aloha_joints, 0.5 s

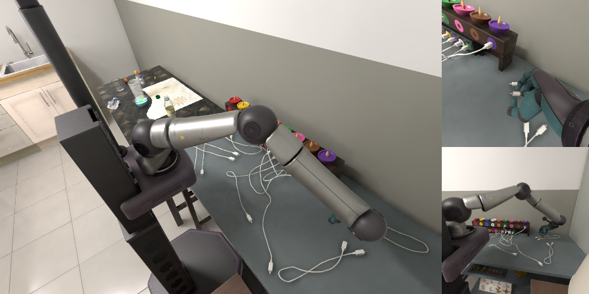R joints 52 76 -20 51 -115 -78 88, 457 -426 74, -9 39 -92, 98 20 -1, 11, tips 18 29 107, 17 65 108, 6 44 74, -10 40 66, -22 39 60. Torso joints 776. Base. Camera -29 -636 801, 35 67 -65, 82 -55 -13
[0.904, 1.331, -0.357, 0.891, -2.014, -1.353, 1.543, 0.11, 0.018, 0.029, 0.107, 0.017, 0.065, 0.108, 0.006, 0.044, 0.074, -0.010, 0.040, 0.066, -0.022, 0.039, 0.060, 0.776, 0.000, 0.000, 0.000]

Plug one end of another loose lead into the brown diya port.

[0.904, 1.331, -0.357, 0.890, -2.014, -1.353, 1.543, 0.11, 0.018, 0.029, 0.107, 0.017, 0.065, 0.108, 0.006, 0.044, 0.073, -0.010, 0.040, 0.066, -0.021, 0.039, 0.060, 0.776, 0.011, -0.002, 0.000]
